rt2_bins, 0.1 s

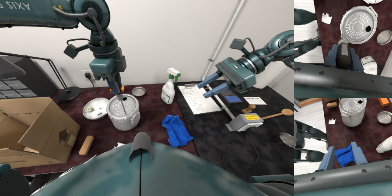R 368 -227 329, -1 71 -71, 100 1 0, 42. L 379 93 342, 0 -1 -100, 99 -17 1, 28. Base. Head -2 47. Camera 109 -3 576, 68 -3 -74, -4 -100 0

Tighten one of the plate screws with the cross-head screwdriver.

0 128 128 128 128 128 128 158 128 128 126 128 128 128 253 128 128 128 128 128
